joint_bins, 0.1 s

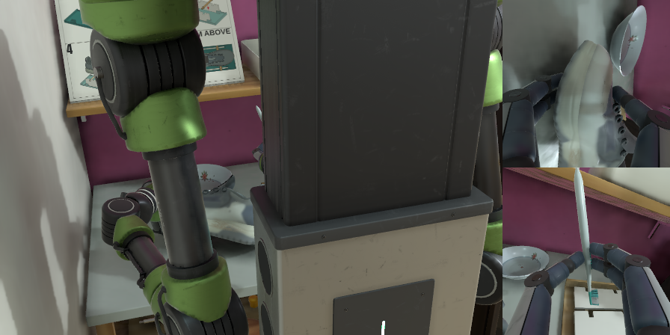R joints -34 -20 131 -7 -35 81, 509 -53 979, 99 -14 -2, -13 -92 36, 4, tips 0 -10 145, 12 11 146, -12 11 146. L joints 19 -20 117 82 -55 97, 497 187 835, 63 -40 -67, 52 -42 74, 60, tips 0 42 145, 12 -33 147, -12 -37 146. Torso joints 547. Base. Camera -625 241 1458, 89 -19 -42, -23 -97 -5

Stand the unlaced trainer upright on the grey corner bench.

128 128 128 128 128 128 0 128 128 128 128 128 128 128 128 128 126 130 130 116 128 139 130 128 129 128 128 127 128 128 127 128 128 128 128 128
